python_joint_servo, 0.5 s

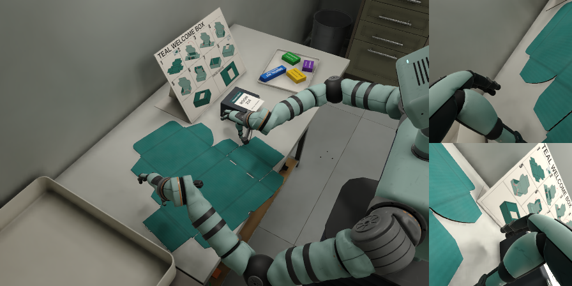R joints 67 38 -64 91 43 -101 113, 627 -145 882, 29 -19 -94, 91 -24 33, 81, tips 13 -10 103, 18 89 104, 3 90 105. L joints 46 27 -3 82 47 -75 20, 681 260 923, 30 2 -95, -93 22 -29, 81, tips 13 10 103, 18 -89 104, 3 -90 105. Torso joints 233. Base. Camera 179 734 1860, 35 -58 -73, -86 -51 0
right.servo_j([1.164, 0.657, -1.124, 1.586, 0.753, -1.761, 1.980])
right.gripper.move(0.081)
right.move_thumb(0.013, -0.010, 0.103)
right.move_index(0.018, 0.089, 0.104)
right.move_middle(0.003, 0.090, 0.105)
left.servo_j([0.806, 0.469, -0.059, 1.427, 0.813, -1.302, 0.350])
left.gripper.move(0.081)
left.move_thumb(0.013, 0.010, 0.103)
left.move_index(0.018, -0.089, 0.104)
left.move_middle(0.003, -0.090, 0.105)
torso.move(0.233)
base.move(0.000, 0.000, 0.000)

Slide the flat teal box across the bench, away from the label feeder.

right.servo_j([1.163, 0.658, -1.123, 1.590, 0.754, -1.764, 1.981])
left.servo_j([0.926, 0.436, -0.115, 1.051, 0.755, -0.946, 0.117])
